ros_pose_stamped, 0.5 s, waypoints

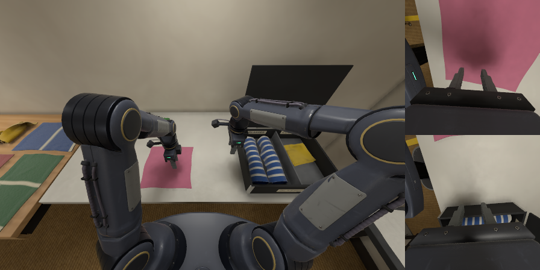R 416 -135 182, 0 0 -100, 100 1 0, 40. L 402 141 68, -16 -5 -99, 99 1 -16, 40. Base. Head 0 49. Camera 51 0 686, 66 0 -75, 0 -100 0
right_pose: {position: {x: 0.4161, y: -0.1346, z: 0.1825}, orientation: {x: -0.705, y: -0.709, z: 0.000, w: 0.001}}
right_gripper: {position: 0.0396}
left_pose: {position: {x: 0.4016, y: 0.1413, z: 0.0676}, orientation: {x: -0.701, y: -0.708, z: 0.072, w: 0.040}}
left_gripper: {position: 0.0399}
base: {forward: 0.0000, left: 0.0000, turn_left: 0.000}
head: {pan: 0.001, tilt: 0.851}

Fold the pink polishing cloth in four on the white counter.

right_pose: {position: {x: 0.4161, y: -0.1342, z: 0.1827}, orientation: {x: -0.705, y: -0.709, z: 0.000, w: 0.001}}
left_pose: {position: {x: 0.4235, y: 0.2819, z: 0.1123}, orientation: {x: -0.704, y: -0.710, z: 0.002, w: 0.002}}
base: {forward: 0.0000, left: -0.0001, turn_left: 0.000}
head: {pan: -0.002, tilt: 0.850}
